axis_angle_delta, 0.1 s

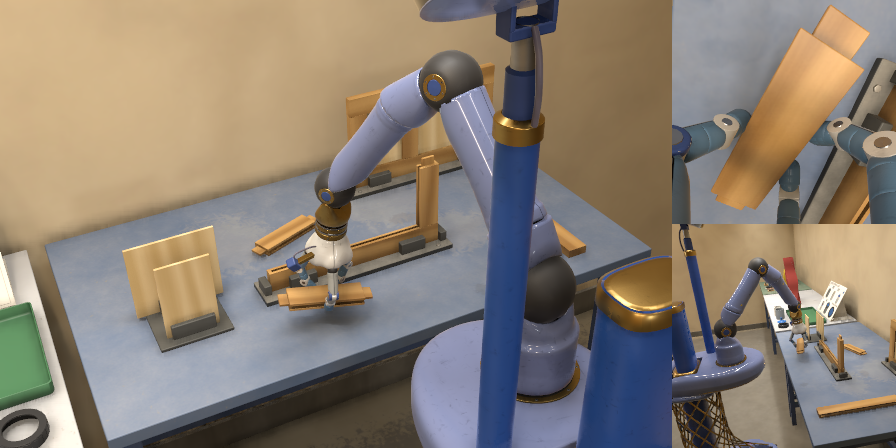R 469 185 73, 12 8 -99, 97 -22 10, 44, tips 0 -37 146, 20 17 144, -20 17 144. Base. Camera -772 689 1106, 77 -33 -55, -42 -90 -5

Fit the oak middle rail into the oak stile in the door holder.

position: 2.0 -1.1 1.2; rotation: 0.45 -0.47 -0.76 14.4; gripper: 2.9; thumb: 0.0 1.5 -0.4; index: -0.6 -0.9 -0.3; middle: 0.6 -0.9 -0.3
base: 0.0 0.0 0.0
